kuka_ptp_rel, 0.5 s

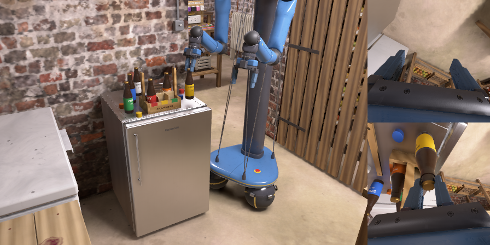R joints -1 -6 130 2 -101 -2, 447 -204 1070, 39 4 -92, -7 100 1, 27. L joints 0 16 109 0 -109 0, 558 215 1094, 27 0 -96, 0 100 0, 94. Torso joints 831. Base. Camera 1939 913 1626, -71 -55 -44, -61 79 -1

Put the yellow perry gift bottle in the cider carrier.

R: PTP_REL {A1 1.21, A2 18.90, A3 -9.13, A4 -2.53, A5 -9.01, A6 9.64}
R: GRIP(0.1)
L: PTP_REL {A1 -0.06, A2 -0.14, A3 0.34, A4 -0.04, A5 -0.14, A6 0.04}
